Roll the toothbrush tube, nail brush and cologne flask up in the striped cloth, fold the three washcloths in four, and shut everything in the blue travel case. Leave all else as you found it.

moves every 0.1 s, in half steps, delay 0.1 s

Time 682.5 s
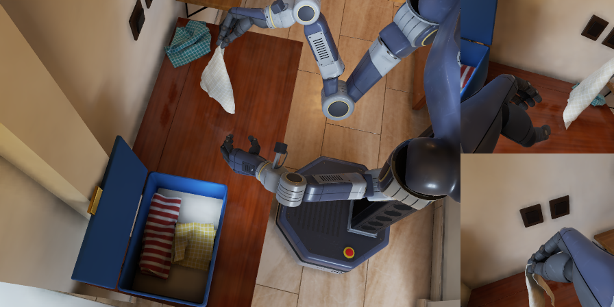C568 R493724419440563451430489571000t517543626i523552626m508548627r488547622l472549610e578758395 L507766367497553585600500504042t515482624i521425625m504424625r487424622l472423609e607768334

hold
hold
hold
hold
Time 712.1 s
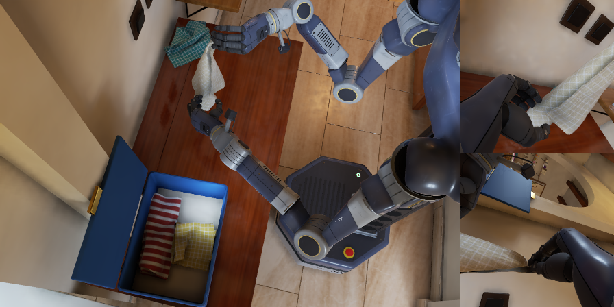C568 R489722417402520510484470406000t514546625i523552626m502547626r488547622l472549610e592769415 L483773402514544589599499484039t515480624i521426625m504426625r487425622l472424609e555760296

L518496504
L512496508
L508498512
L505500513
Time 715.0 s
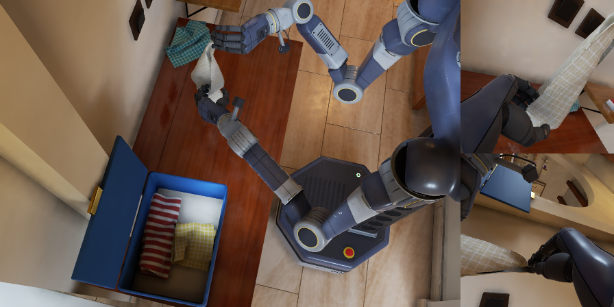C568 R489722417402520510484470406000t514546625i523552626m502547626r488547622l472549610e592769415 L487773411514544589599499484039t515480624i521426625m504426625r487425622l472424609e556762301

hold
L502496501t500495500i500504500m500505500r500506500l500506500
L500494500
L501494498r500506500l500506500
L499494497t500497500i500504500m500505500r500506500l500505500
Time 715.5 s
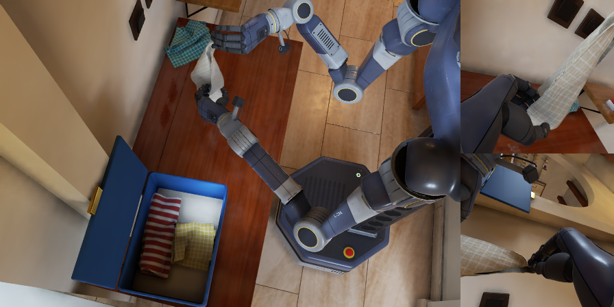C568 R489722417402520510484470406000t514546625i523552626m502547626r488547622l472549610e592769415 L487772411515544589599499484033t515477624i521429625m504429625r487430622l472428609e555761301

Lt500497500r500506500l500505500
Li500504500m500505500r500506500l501505500
Lt500497500i500504500m500505500r500506500l501505500
Lt500497500i500504500m500505500r500506500l500505500
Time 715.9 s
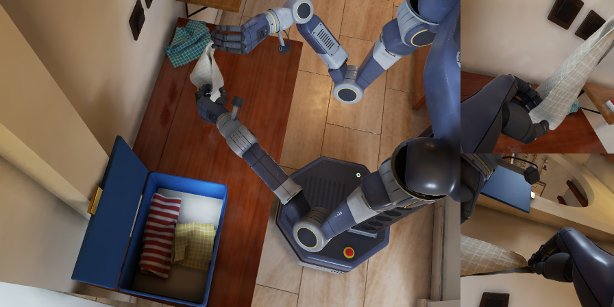C568 R489722417402520510484470406000t514546625i523552626m502547626r488547622l472549610e592769415 L487772411515544589599499484025t515473624i521433625m504434625r487437622l472434609e555761301

Lt500497500i500504500m500505500r500506500l500505500
Lt500496500i500504500m500505500r500506500l500505500
Lt499496500i500504500m500505500r500506500l500505500
Lt499496500i500504500m500505500r500506500l500505500
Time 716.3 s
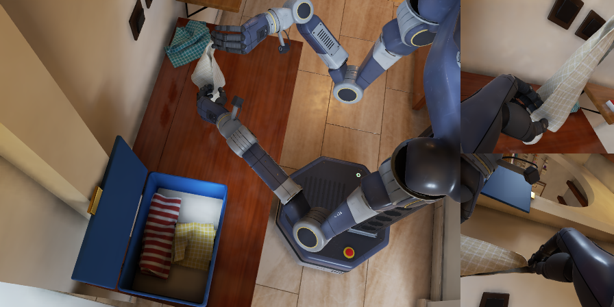C568 R489722417402520510484470406000t514546625i523552626m502547626r488547622l472549610e592769415 L487772411515544589599499484016t516470624i521438625m504441625r487444622l473440609e555761301

Lt500496500i500504500m500505500r500506499l500505500
Lt500496500i500504500m500505500r500505499l500505500
Lt500496500i500504500m500505500l500505500
Lt500496500i500504500m500505500l500505500
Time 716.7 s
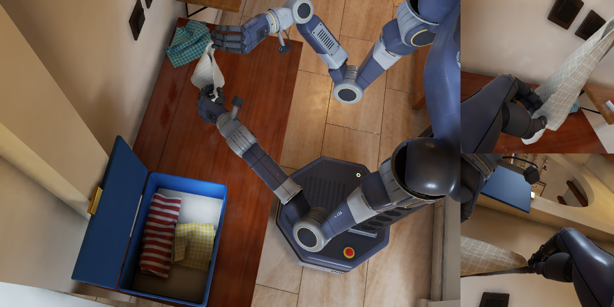C568 R489722417402520510484470406000t514546625i523552626m502547626r488547622l472549610e592769415 L487772411514544589599499484005t515465624i521443625m504447625r487451621l472446609e555761301

Lt500496500i500505500m500505500
Lt500495500i500505500m500504500
Lt500495500i500505500
Lt500493500i500506499
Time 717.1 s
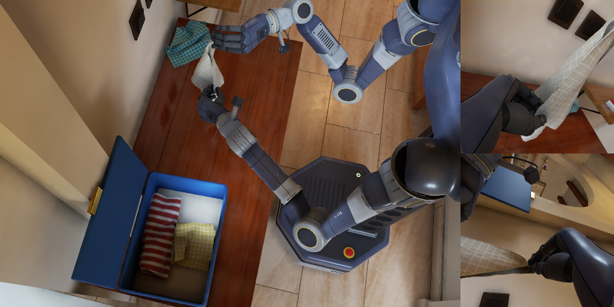C568 R489722417402520510484470406000t514546625i523552626m502547626r488547622l472549610e592769415 L487772411515544589599499484000t515462625i521447626m504451626r487453621l472451609e555761301

Lt500492499
Lt501490497i499506498m501504498
Lt502479491i498512495m501508496
Lt504468485i497518492m501511494
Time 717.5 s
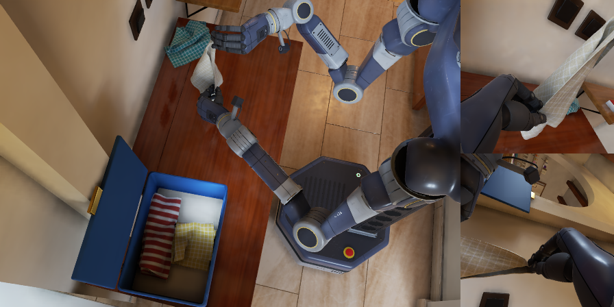C568 R489722417402520510484470406000t514546625i523552626m502547626r488547622l472549610e592769415 L487772411515544589599499484000t515461626i522449626m504451627r487453621l472451609e555761301

Lt505465483i498519491m501511493
hold
hold
Lt505468484
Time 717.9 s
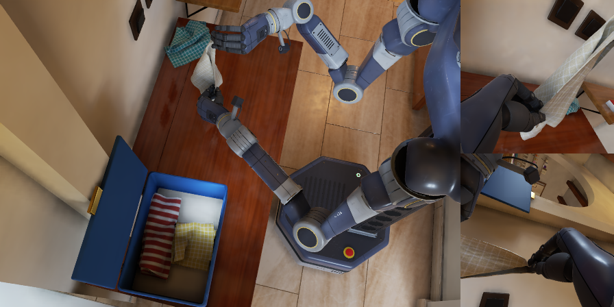C568 R489722417402520510484470406000t514546625i523552626m502547626r488547622l472549610e592769415 L487772411515544589599499484000t514458625i521450626m502452626r487453621l472451609e555761301

Lm503510495
hold
hold
Lm501510494
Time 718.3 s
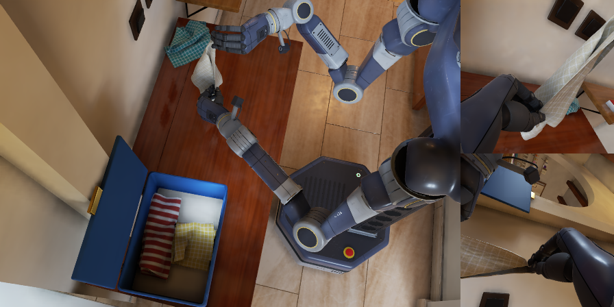C568 R489722417402520510484470406000t514546625i523552626m502547626r488547622l472549610e592769415 L487772411515544589599499484000t514458625i521449626m504452626r487453621l472451609e555761301

hold
R507500499495502496500 L504496491498498504500
R512504497484506491500 L509494475495498506500e515504487
R518506495477508487500 L513492466491498505500e519506482
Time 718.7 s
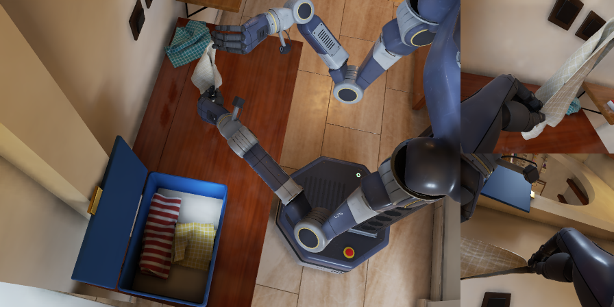C568 R490723417403523511482467407000t514546625i523552626m502547626r488547622l472549610e592769415 L487771409513545588599501485000t514458625i521449626m503452626r487453621l472451609e556762301

R518508495477508487500 L514494465491496505500e524508487
R517508497477508487500 L513494466491496505500e525510489
R517506497475508487500 L512494468490498507500e524508491
R517506497475510487500 L512494468490498507500
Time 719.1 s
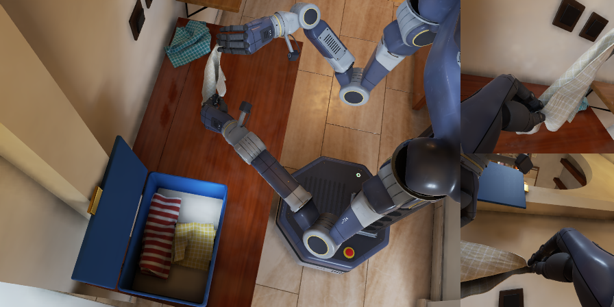C568 R494725416407534511473453416000t515546625i523552626m502547626r488547622l472549610e597770414 L489770401509552585599504488000t514458625i521449626m503452626r487453621l472451609e562764298

R517508497475510487500 L510494467491498505500
R517508497475508487500 L512492468491498505500
R517506497477508487500 L512490468490498507500
R517508497478508486500 L513490471490498507500
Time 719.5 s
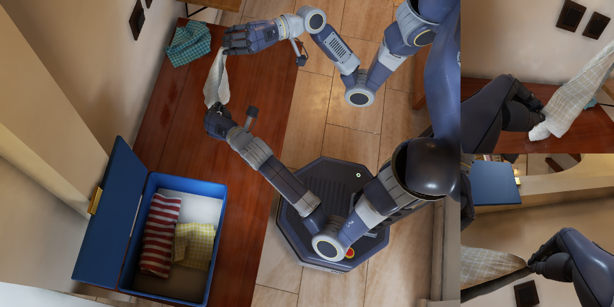C568 R497727415412546510462442428000t515546625i523552626m503547626r488547622l472549610e601771413 L491769394505558581599507489000t514458625i521449626m503452626r487453621l472451609e568766296

R517508497476508485500 L513490471491498505500
R517506497475510487500 L513490471491496505500
R517506497477510487500 L513488471490496507500
R517508497477508487500 L512488473490498507500
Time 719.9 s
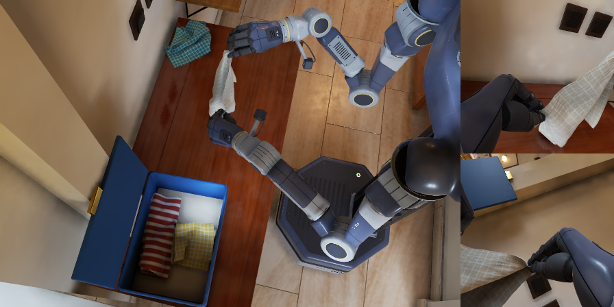C568 R501729415418557507450435442000t515546625i523552626m503547625r488547622l472549610e604771413 L494767387500563577599511491000t514458625i521449626m503452626r487453621l472451609e574768296

R516508499475508487500 L512486475491498505500
R516508499475508487500 L513486475491498505500
R516508499475508487500 L513486475490498507500e516504499
R516508499475510487500 L515484476490498507500e514502498
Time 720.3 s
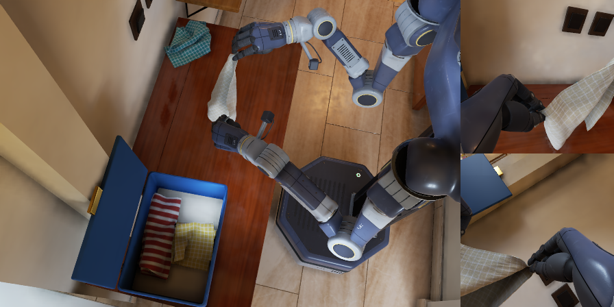C568 R504732414424566500440431458000t515546625i523552626m503547625r488547622l472549610e607772413 L496765381496569573599515492000t514458625i521449626m503452626r487453621l472451609e579769297

R517508497477510487500 L515482476491498505500e513502501
R517508497477508487500 L514482478491496505500e514504504
R516508499476508485500 L514482478490496507500e512504503
R516508499476508485500 L514482480490498507500
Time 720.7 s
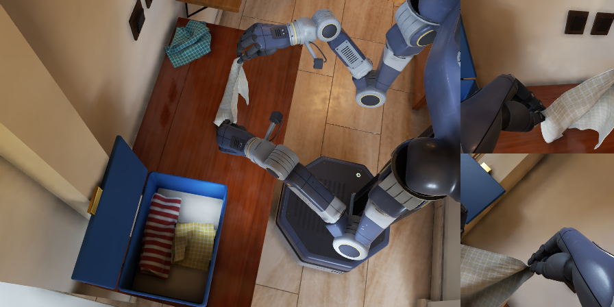C568 R507734413431572492431432475000t515546625i523552626m503547625r488547622l472549610e610772413 L498761376491573568598519493000t514458625i521449626m503452626r487453621l472451609e582770297

R516508499475508487500 L514482480491498505500
R518508499477510487500 L515480481491498505500
R518508499477510487500 L516480483490498507500
R516510499475508487500 L516480483490498507500
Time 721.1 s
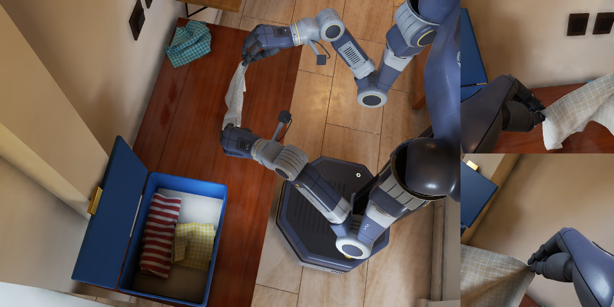C568 R511736412438577483423437493000t515546625i523553626m503546625r488547622l472549610e611772413 L501757371486577562597523494000t514458625i521449626m503452626r487453621l472451609e584770298

R516510499475508487500 L516478483491496505500
R516508499478510486500 L516478485491496505500
R516508499478508486500 L517478488490498507500
R516508499475508487500 L517478488490498507500
